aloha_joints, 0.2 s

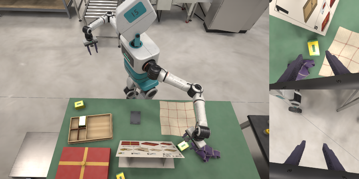R joints 103 94 -99 123 92 -94 -61, 320 -422 972, 0 1 -100, 100 0 0, 58. L joints 99 128 -88 78 -97 98 -52, 52 739 963, 0 0 -100, -3 -100 0, 77. Torso joints 386. Base. Camera 512 740 2017, -28 -46 -84, -87 49 2
[1.727, 2.234, -1.539, 1.370, -1.700, 1.705, -0.906, 0.60, 1.803, 1.639, -1.724, 2.147, 1.606, -1.644, -1.062, 0.45, 0.386, 0.000, 0.000, 0.000]

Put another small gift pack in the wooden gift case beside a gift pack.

[1.728, 2.240, -1.541, 1.373, -1.699, 1.702, -0.908, 0.60, 1.803, 1.637, -1.724, 2.147, 1.605, -1.646, -1.061, 0.45, 0.386, 0.000, 0.000, -0.043]
